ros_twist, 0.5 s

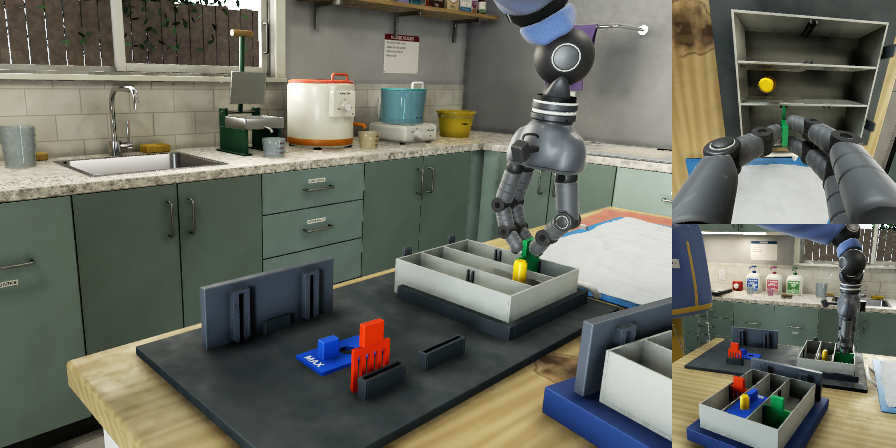R 990 -11 102, -2 8 -100, -31 95 8, 2, tips 0 -12 176, 15 12 178, -15 13 178. Camera 414 -683 333, 35 90 -25, 93 -36 2

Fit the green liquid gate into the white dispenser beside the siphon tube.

twist: {linear: {x: -0.001, y: 0.000, z: -0.022}, angular: {x: 0.00, y: 0.00, z: 0.00}}
gripper: {position: 0.000}
thumb: {thumb_x: 0.000, thumb_y: -0.009, thumb_z: 0.005}
index: {index_x: 0.000, index_y: 0.008, index_z: 0.004}
middle: {middle_x: 0.000, middle_y: 0.006, middle_z: 0.003}
